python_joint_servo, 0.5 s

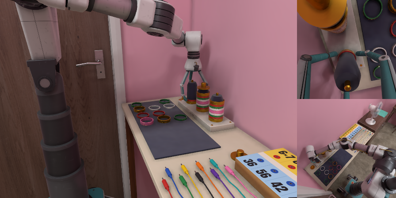R joints 75 -4 -98 54 81 -76 -74, 647 109 50, 0 0 -100, -71 71 0, 65, tips 0 -39 199, 34 20 199, -34 20 199. Torso joints 428. Base. Camera 170 -869 416, 23 92 -32, 97 -25 -4
arm.servo_j([1.316, -0.077, -1.709, 0.944, 1.419, -1.327, -1.300])
arm.gripper.move(0.065)
arm.move_thumb(0.000, -0.039, 0.199)
arm.move_index(0.034, 0.020, 0.199)
arm.move_middle(-0.034, 0.020, 0.199)
torso.move(0.428)
base.move(0.000, 0.000, 0.000)

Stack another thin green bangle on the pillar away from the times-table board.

arm.servo_j([1.473, -0.010, -1.653, 1.148, 1.503, -1.457, -1.191])
arm.gripper.move(0.056)
arm.move_thumb(0.000, -0.037, 0.199)
arm.move_index(0.031, 0.017, 0.199)
arm.move_middle(-0.031, 0.018, 0.199)
